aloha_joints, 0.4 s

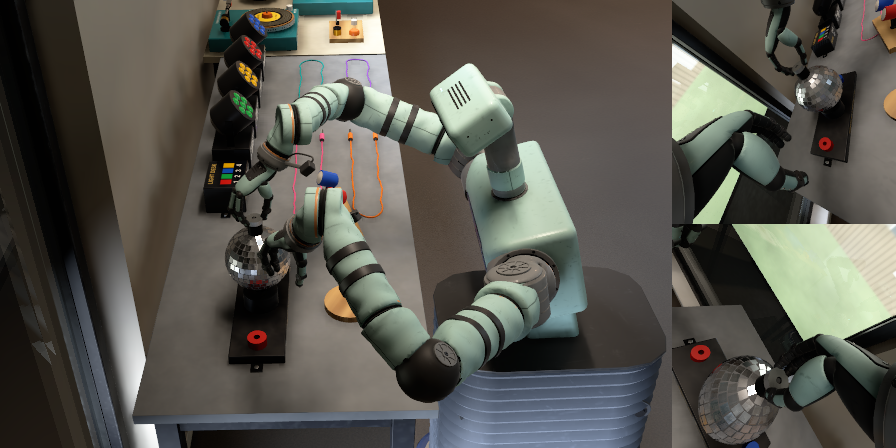R joints 117 47 -65 91 110 -99 83, 580 -12 237, -2 -1 -100, 94 33 -3, 23, tips 13 21 104, 20 56 105, 5 57 104. L joints 95 79 -41 111 127 -96 50, 510 187 253, 0 0 -100, -78 62 0, 44, tips 13 -11 104, 20 -67 106, 5 -68 105. Torso joints 141. Base. Camera 428 1316 1149, 0 -82 -57, -100 2 -1
[1.662, 1.379, -0.717, 1.946, 2.217, -1.678, 0.881, 0.55, 0.013, -0.011, 0.104, 0.020, -0.067, 0.106, 0.005, -0.068, 0.105, 2.035, 0.813, -1.134, 1.588, 1.914, -1.736, 1.455, 0.29, 0.013, 0.021, 0.104, 0.020, 0.056, 0.105, 0.005, 0.057, 0.104, 0.141, 0.000, 0.000, 0.000]

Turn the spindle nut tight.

[1.661, 1.379, -0.717, 1.945, 2.217, -1.678, 0.880, 0.55, 0.013, -0.011, 0.104, 0.020, -0.067, 0.106, 0.005, -0.068, 0.105, 2.062, 0.808, -1.166, 1.586, 1.918, -1.760, 1.541, 0.09, 0.016, 0.054, 0.090, 0.018, 0.040, 0.100, 0.005, 0.043, 0.098, 0.141, 0.000, 0.000, 0.000]
